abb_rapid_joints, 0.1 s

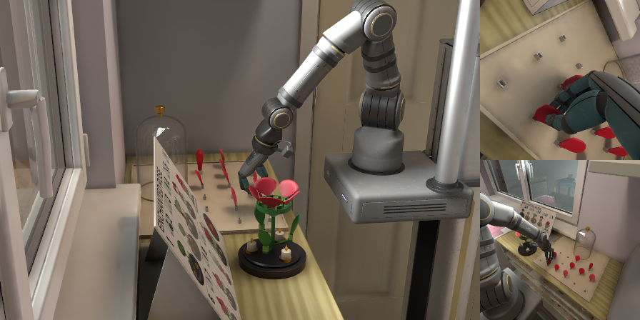R joints -60 18 -48 133 4 20 6, 385 49 60, -33 -17 -93, 94 0 -33, 8, tips 13 29 104, 18 49 106, 3 50 105. Torso joints 587. Base. Camera 626 1455 711, -13 -92 -37, -99 13 1
MoveAbsJ [-59.7,18.0,-48.4,132.6,3.6,19.7,6.4], vmax, fine, tool0;
g_MoveTo 8.0;
Set_thumb [12.6,28.8,104.4];
Set_index [17.6,49.2,105.8];
Set_middle [3.4,49.6,105.3];
Set_torso [586.7];
Set_base [0.0,0.0,0.0];

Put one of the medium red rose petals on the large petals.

g_MoveTo 0.5;
Set_thumb [12.6,33.6,104.4];
Set_index [17.6,43.1,105.2];
Set_middle [3.4,44.6,105.3];
Set_base [-0.1,-0.1,0.0];
